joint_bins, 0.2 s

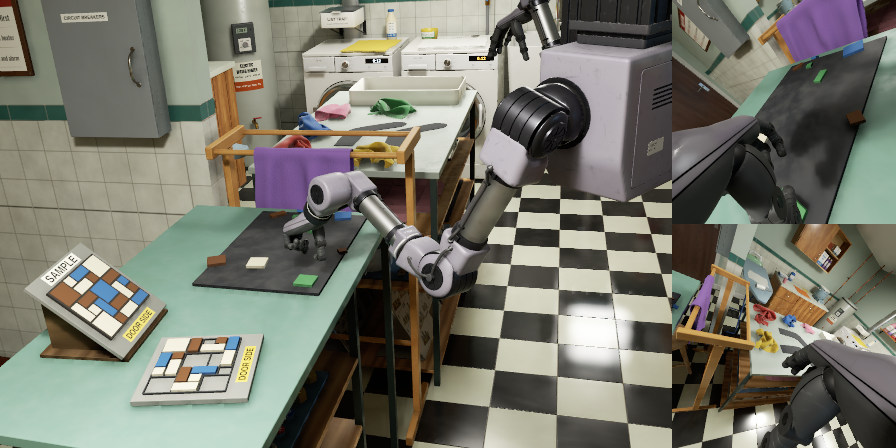R joints 65 23 87 23 -115 -1, 611 -426 402, 0 0 -100, 100 0 0, 96, tips 15 -12 123, 26 105 124, 5 106 125, -16 106 122, -40 102 103. L joints 19 10 98 6 -80 4, 572 340 50, 0 3 -100, -100 -6 0, 23, tips 15 -20 109, 23 -72 110, 5 -44 74, -11 -40 66, -27 -37 59. Torso joints 789. Base. Camera -703 1204 783, 74 -55 -39, -62 -78 -7

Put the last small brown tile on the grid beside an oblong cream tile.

128 128 128 128 128 128 255 128 128 128 128 128 128 128 128 128 128 128 128 128 128 128 137 108 120 123 128 108 62 128 128 128 128 128 128 128 128 128 128 128 128 128 128 128 128 128 128 128
